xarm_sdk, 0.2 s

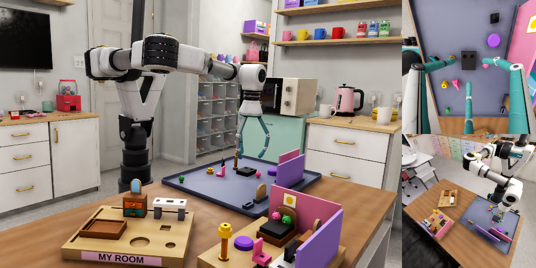R 533 114 82, -1 -1 -100, 87 -49 0, 77, tips 0 -45 200, 39 22 199, -39 22 199. Base. Camera 1124 -841 374, -64 74 -20, 75 66 3
arm.set_servo_cartesian([533.4, 114.1, 82.4, -179.9, 0.5, 60.5])
arm.set_gripper_position(375)
arm.move_thumb(0.0, -45.2, 199.5)
arm.move_index(39.1, 22.4, 199.5)
arm.move_middle(-38.8, 22.1, 199.1)
base.move(0.0, 0.0, 0.0)

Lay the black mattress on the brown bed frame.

arm.set_servo_cartesian([533.3, 114.1, 51.4, -180.0, 0.3, 60.6])
arm.set_gripper_position(377)
arm.move_thumb(0.0, -45.0, 199.5)
arm.move_index(39.6, 22.6, 199.5)
arm.move_middle(-39.1, 22.2, 199.1)
base.move(0.0, -0.2, 0.0)
